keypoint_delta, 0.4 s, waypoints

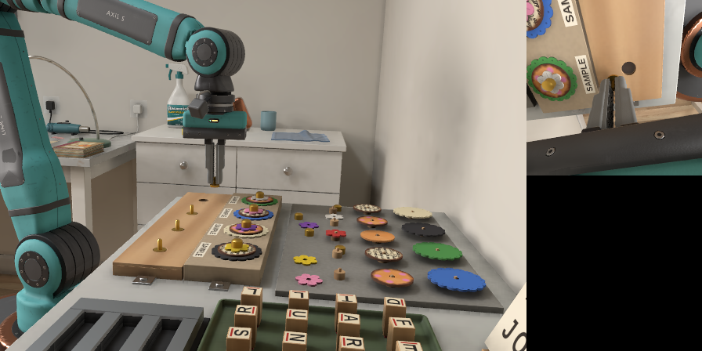R -83 200 928, 1 100 0, -100 1 3, 5. Camera 264, 1 21 98, 100 -3 0

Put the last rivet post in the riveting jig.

R480511501495500499504500502
